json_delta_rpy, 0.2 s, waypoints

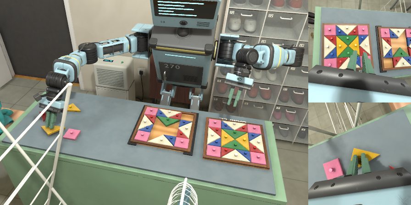R 730 -498 54, 48 -8 -87, -15 -99 1, 11. L 524 284 175, 54 -14 -83, -24 -97 1, 15. Base. Camera 1488 163 858, -78 -18 -60, -24 97 1

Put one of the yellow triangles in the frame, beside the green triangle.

{"right": {"position": {"x": -2.2, "y": 6.7, "z": 22.0}, "rotation": {"roll": 0.0, "pitch": 0.0, "yaw": 1.5}, "grip": 0.07}, "left": {"position": {"x": 0.1, "y": 0.0, "z": -0.1}}, "base": {"forward": 0.1, "left": 0.1, "turn_left": 0.0}}
